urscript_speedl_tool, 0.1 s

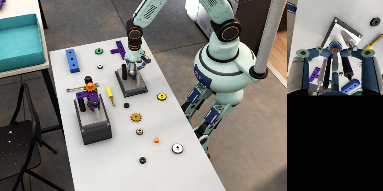R -38 1047 1110, 0 100 0, -95 0 -31, 27, tips 0 -21 133, 19 11 133, -18 11 133. Base. Camera 1147, 0 75 67, 100 -1 0

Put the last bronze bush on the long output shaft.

speedl(in_tool([-0.013, -0.008, -0.219, 0.00, 0.00, 0.00]), a=5)
rq_move(204)
set_thumb([0.000, 0.000, 0.000])
set_index([0.000, 0.000, 0.000])
set_middle([0.000, 0.000, 0.000])
set_base([0.000, 0.000, 0.00])
